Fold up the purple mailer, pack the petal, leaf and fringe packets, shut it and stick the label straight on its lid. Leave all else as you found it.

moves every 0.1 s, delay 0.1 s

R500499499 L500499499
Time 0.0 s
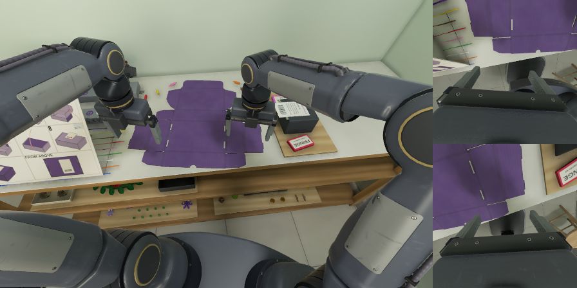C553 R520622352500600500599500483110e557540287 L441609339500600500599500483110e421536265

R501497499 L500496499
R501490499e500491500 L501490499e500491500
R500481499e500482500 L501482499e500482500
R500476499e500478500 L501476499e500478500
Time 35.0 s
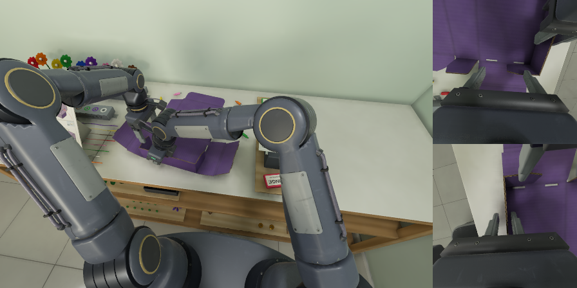C553 R442655351464593511529500596019e527567314 L431647376499600498471498404085e420549310

hold
hold
hold
hold
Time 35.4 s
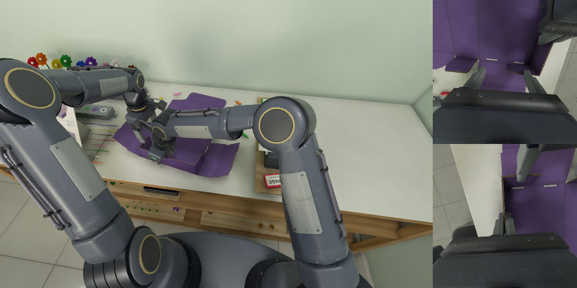C553 R442655351464593511531500595003e526567314 L431647376499600498471498404085e420549310

hold
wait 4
L501492502
L503482508
L508482522
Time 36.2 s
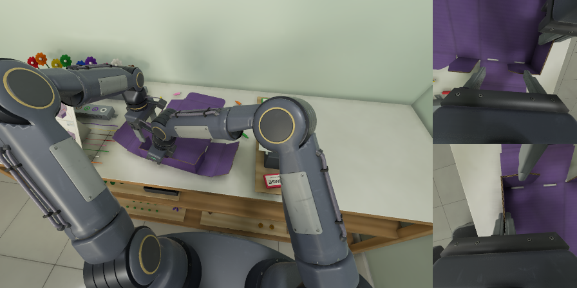C553 R442655351464593512530500595003e527566314 L431645377499600499471499404085e421549309

L512490535
R501500500 L515496542
L514500540
L510509529
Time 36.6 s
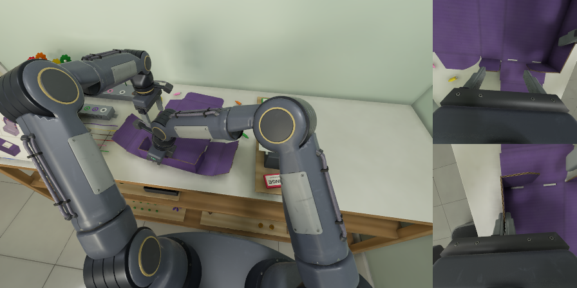C553 R442655351464593511529500596003e527566314 L436641392500600500471500404085e424554318

L506518518
L503521508
L501521502
L500513498
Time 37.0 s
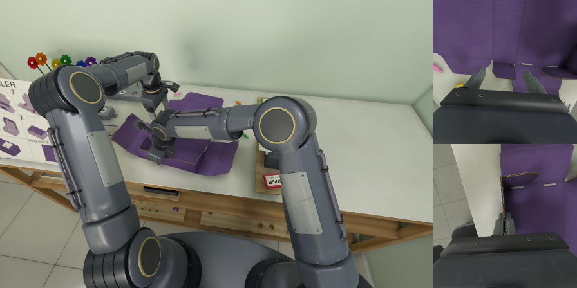C553 R442655351464593511529500596003e527566314 L438649400500600500471500404085e427562327

L500505499
L501501499
hold
hold
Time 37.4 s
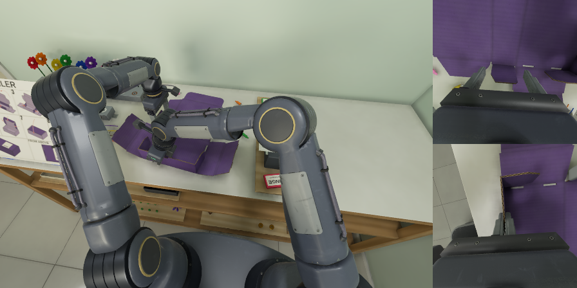C553 R442655351464593511529499596003e527566314 L438652400500600500471500404085e426563328

hold
hold
hold
L501499498
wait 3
L500502497
L499504495
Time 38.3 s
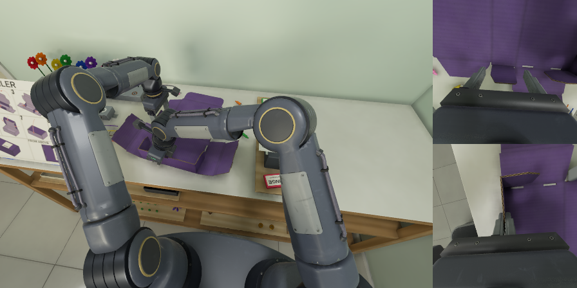C553 R442655351464593511529500596003e527566314 L438652399500600500471500404085e426563328

L499502494
L499499494
L499498494
L499496494
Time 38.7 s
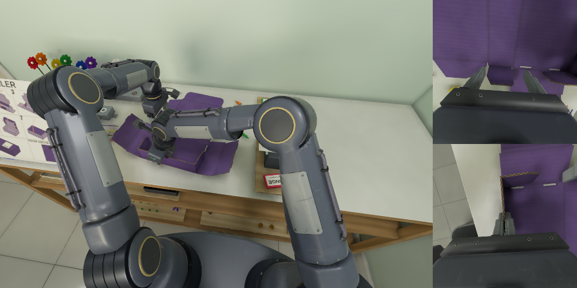C553 R442655351464593511529500596003e527566314 L438653397500600500471500404085e426562327

L499495493
R501499499500500500500 L499495492
L498494492
L498493491
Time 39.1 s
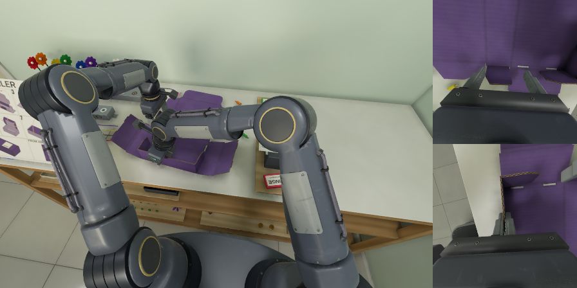C553 R441655350464593511528500596003e527567314 L437652395500600501471501404085e425560324

L498493489
L497492487
L496492484
L495492483
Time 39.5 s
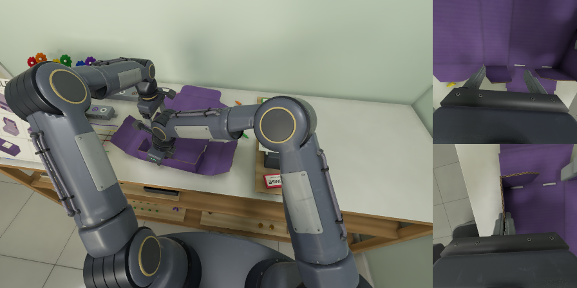C553 R441655350464593510528500596003e527567314 L436649392500600501471501404085e424557321

L496493483
L496494481
L495497480
L494499480
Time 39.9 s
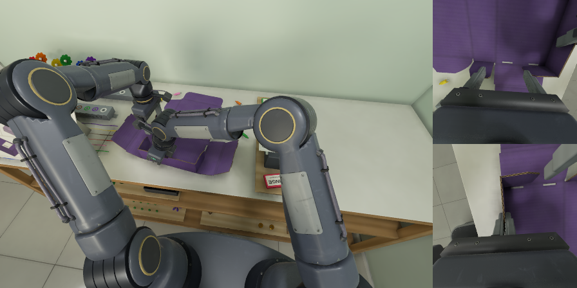C553 R442655351464593511529499596003e527566314 L434646384500600500471500404085e422552315

L495502481
L496504482
L496507484
L496510487
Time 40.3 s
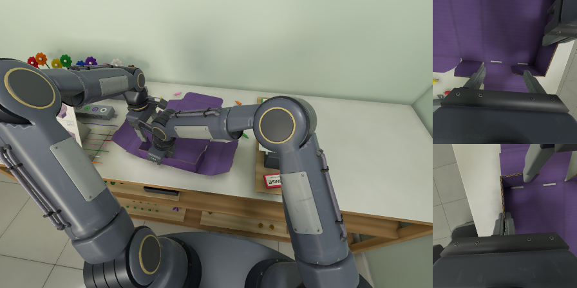C553 R442655350464593511529499596003e527566314 L432647377500600501471501404084e420549309

L497510490
L498510492
hold
hold
